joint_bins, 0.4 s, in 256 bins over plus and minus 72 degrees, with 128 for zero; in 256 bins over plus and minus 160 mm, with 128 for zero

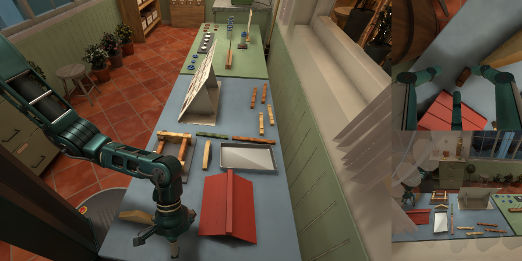R joints 58 22 72 -36 -76 -115, 271 -419 39, 0 1 -100, 50 86 1, 67, tips 0 -42 152, 36 21 152, -36 21 152. Torso joints 696. Base. Camera 223 -613 666, 40 58 -71, 81 -59 -3

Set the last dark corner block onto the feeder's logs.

128 129 120 127 134 132 88 128 136 128 122 124 128 134 124 128 128 128 128 128
